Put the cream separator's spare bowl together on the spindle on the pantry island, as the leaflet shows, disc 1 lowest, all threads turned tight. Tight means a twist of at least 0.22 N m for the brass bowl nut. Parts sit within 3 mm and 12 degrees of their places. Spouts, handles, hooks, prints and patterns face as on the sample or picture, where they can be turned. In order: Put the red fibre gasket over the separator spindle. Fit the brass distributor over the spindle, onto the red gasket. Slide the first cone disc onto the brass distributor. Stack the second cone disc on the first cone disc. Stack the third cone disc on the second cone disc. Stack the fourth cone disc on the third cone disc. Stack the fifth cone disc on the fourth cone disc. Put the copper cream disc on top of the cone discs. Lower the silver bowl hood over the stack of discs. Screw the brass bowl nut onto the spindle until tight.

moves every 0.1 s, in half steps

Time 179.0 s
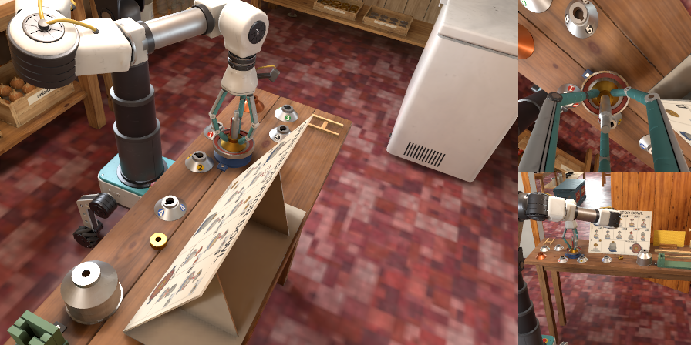C545 R501662444500600500479500402027t500482699i517510699m481511699e421586399

R498472502500498500500t500499500i501500500m499500500
R498444502500496500500t500499500i501501500m499501500
R500404502500484500500t500498499i501501499m499501499
R499376504500470500500t500494500i504503500m496502500
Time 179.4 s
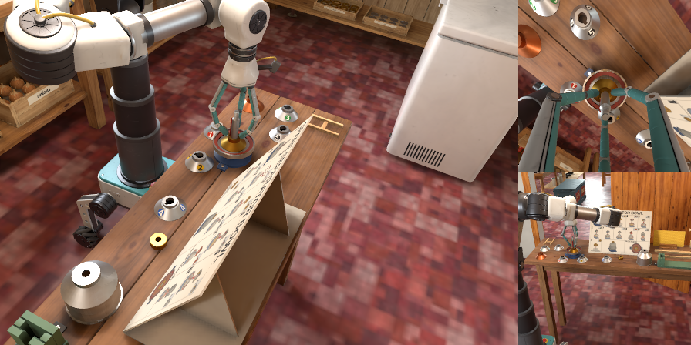C545 R501656444500600500481500402030t500481699i518511700m480512700e422583398

R497370507498456500500t500488500i509505500m491505500
R490390514498448502500t500488501i510505500m491505500
R476438537500446502500i507504500m494503500
R462488562500444502500t500497500m498501500
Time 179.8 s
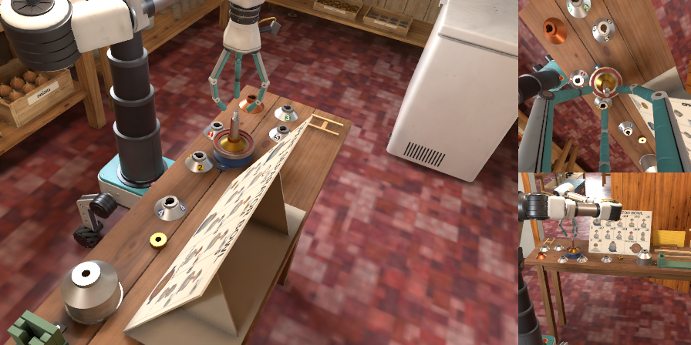C545 R501637445500600500505500400053t500468699i528516699m471517700e424576397

R446542585500444502500e496518503
R442580594500444500500t500499500
R448610584500448500500
R459620564500456500500
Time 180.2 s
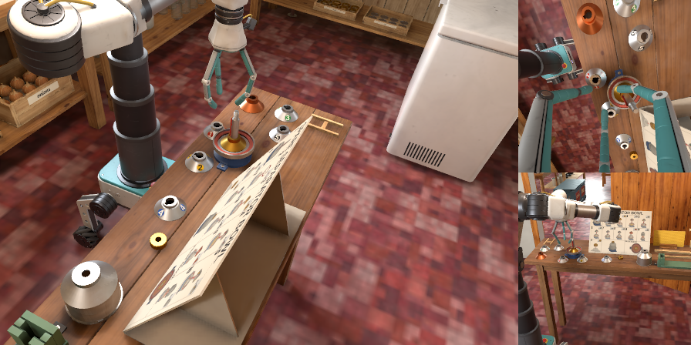C545 R492646459500600500541500409056t500466700i529517699m470517700e425582398

R475606541500470500500
R485578521500484500500
R494544509
R497522505
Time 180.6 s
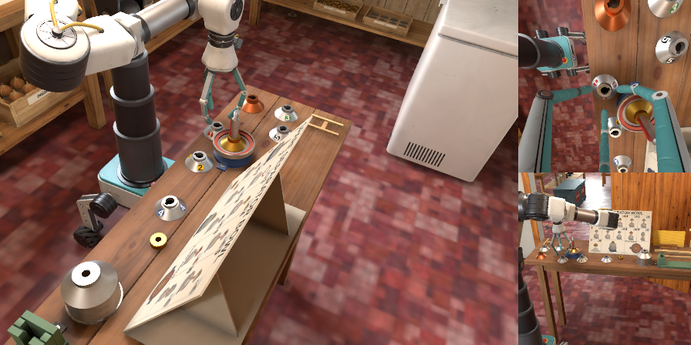C545 R489661464500600499552500415056t500466700i529517699m470517700e424589401

hold
R500500502
hold
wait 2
R500516502t500503500i498499500m502499500
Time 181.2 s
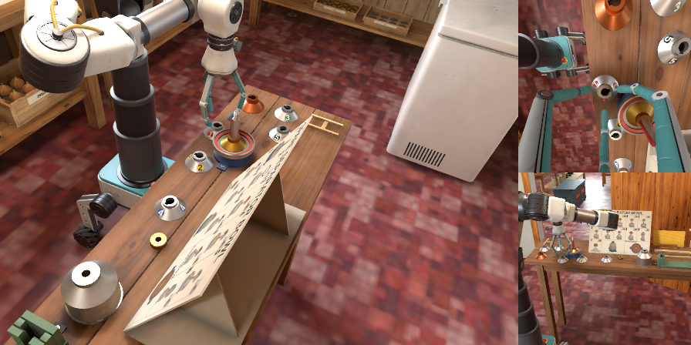C545 R488663464500600500553500415056t500466700i529517699m470517700e423590401

R502532502t500505500i496497500m504497500
R500542502t500505500m504497500
R501538504t500505500i496498500m504498500
R498524502t500505500i496498500m505498500
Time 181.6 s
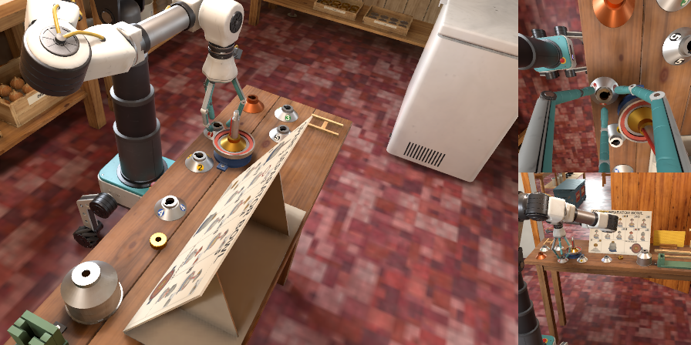C545 R489669464500600500553500415045t500472700i525514699m475514700e423592402

R498510502t500505500i496498500m505498500
Rt500505500i496498500m504497500
Rt500505500i496498500m504497500
Rt500505500i496498500m504497500
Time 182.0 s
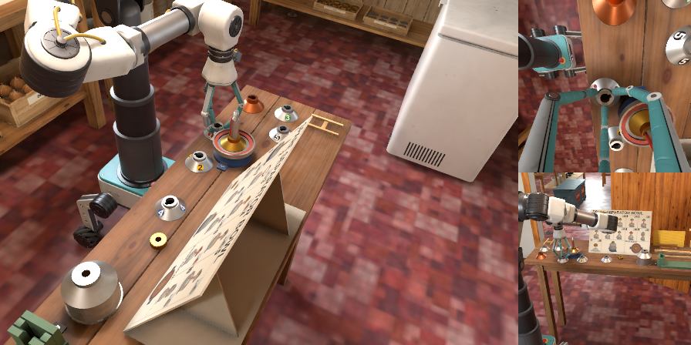C545 R489670464500600500553500415033t500478700i520512699m480511700e423593402

Rt500501500i496497500m501500500
Rt500503499i496497499m505497499
Rt500507498i492495497m510495497
Ri492496497
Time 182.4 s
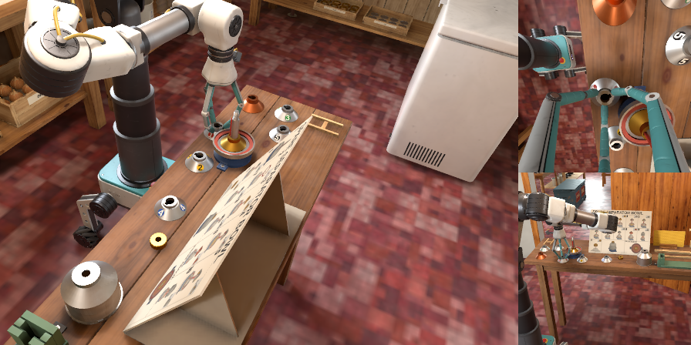C545 R489670464500600500553500415029t500480699i519510699m481511700e423593402

Rt500508498i490495497m511494497
R499490504t500509497i488495496m511493496
R499474504500498500500t500510497i487494496m513492495
R499456504500490500500t500510497i486493496m514491495e502474489
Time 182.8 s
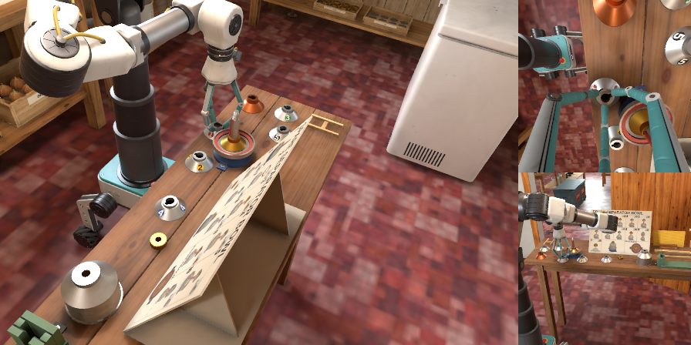C545 R489669465500600500553500415028t500482699i518511699m482510699e423593402

R500442502500478500500
R498438502500456500500
R499436504500434500500
R498436502500414502500
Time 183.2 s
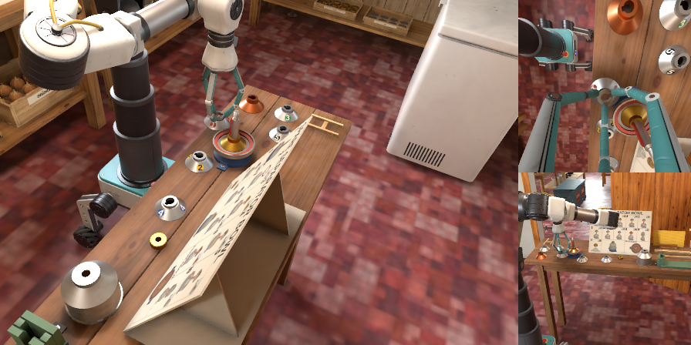C545 R489659465500600500570500428027t500482699i518511699m482510699e424587400

R500436502500400502500i485492495m514492495
R500436500500394502500
R502436500500390500500e506450487
R502436498500390500500
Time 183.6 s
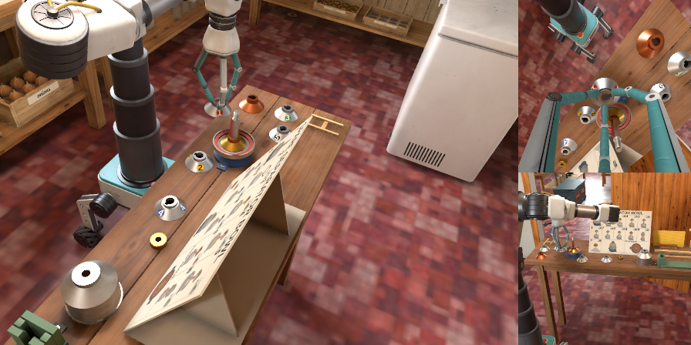C545 R489650464500600500596500472027t500482699i518511699m482510699e426580398

R503436495500388500500
R507438493500388500500
R508440488500388500500
R511444482500388502500
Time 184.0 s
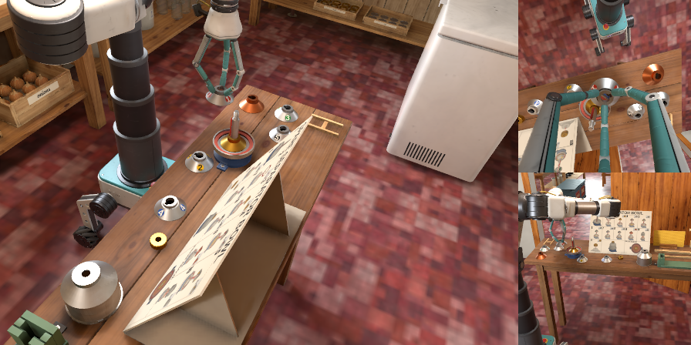C545 R490639463500600500590500543027t500482699i518511699m482510699e427573397

R516448475500390502500
R520454466500390500500
R525466459500388500500e484474491
R526478455500392500500e482478491
